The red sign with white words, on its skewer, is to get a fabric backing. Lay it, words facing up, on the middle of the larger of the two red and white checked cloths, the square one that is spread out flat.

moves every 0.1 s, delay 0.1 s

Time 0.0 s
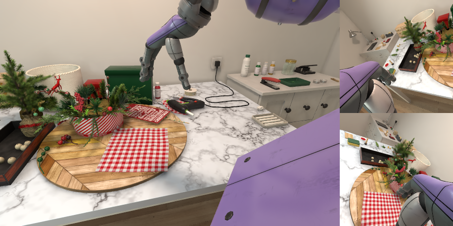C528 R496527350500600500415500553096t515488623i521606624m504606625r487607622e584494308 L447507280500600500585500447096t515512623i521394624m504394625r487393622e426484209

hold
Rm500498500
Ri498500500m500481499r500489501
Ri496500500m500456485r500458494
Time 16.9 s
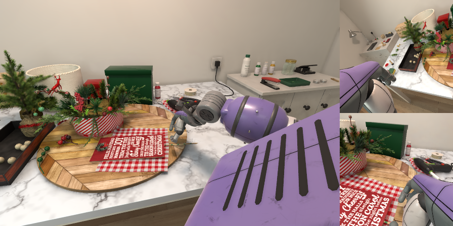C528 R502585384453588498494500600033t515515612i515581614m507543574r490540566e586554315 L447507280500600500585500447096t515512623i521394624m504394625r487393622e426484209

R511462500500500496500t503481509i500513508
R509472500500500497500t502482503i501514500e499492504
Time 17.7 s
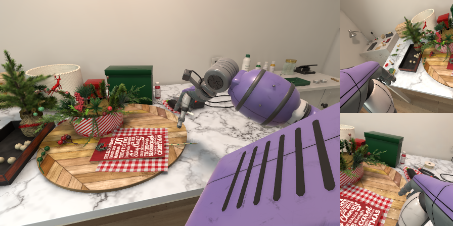C528 R507570384458591497494500600072t515488623i515605624m507543574r490540566e586551317 L447507280500600500585500447096t515512623i521394624m504394625r487393622e426484209

hold
hold
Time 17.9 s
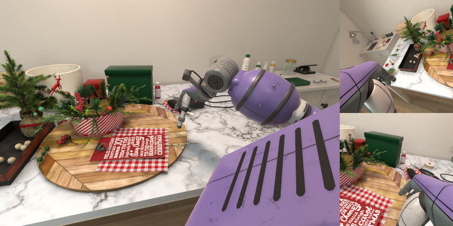C528 R507570384458591497494500600072t515488623i515606624m507543574r490540566e586551317 L447507280500600500585500447096t515512623i521394624m504394625r487393622e426484209

hold
hold
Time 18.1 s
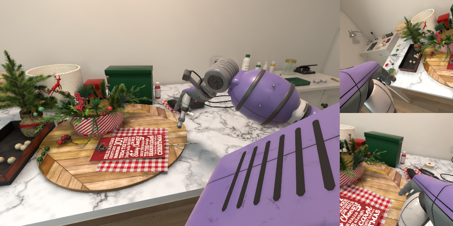C528 R507570384458591497494500600072t515488623i515606624m507543574r490540566e586551317 L447507280500600500585500447096t515512623i521394624m504394625r487393622e426484209

hold
hold
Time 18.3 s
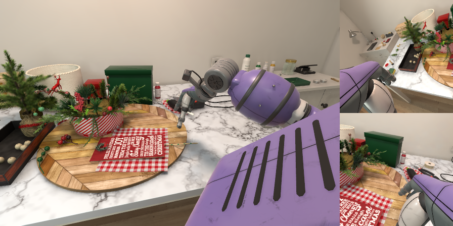C528 R507570384458591497494500600072t515488623i515606624m507543574r490540566e586551317 L447507280500600500585500447096t515512623i521394624m504394625r487393622e426484209

done
